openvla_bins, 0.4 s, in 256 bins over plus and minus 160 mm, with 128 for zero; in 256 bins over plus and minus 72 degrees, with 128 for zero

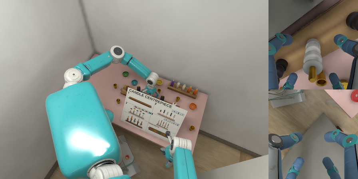R 183 341 805, 0 54 84, 86 43 -27, 51, tips 0 -32 124, 33 0 123, 0 32 123, -32 0 123. L 125 43 1257, 1 54 84, -97 -21 14, 88, tips 0 51 123, 50 0 123, 0 -50 123, -50 0 123. Base. Camera 1177, 0 -54 -84

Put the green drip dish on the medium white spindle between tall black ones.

128 128 128 128 128 128 103 128 128 128 128 128 128 128 128 128 128 128 128 127 86 94 128 123 119 178 128 128 128 128 128 128 128 128 128 128 128 128 128 128 128
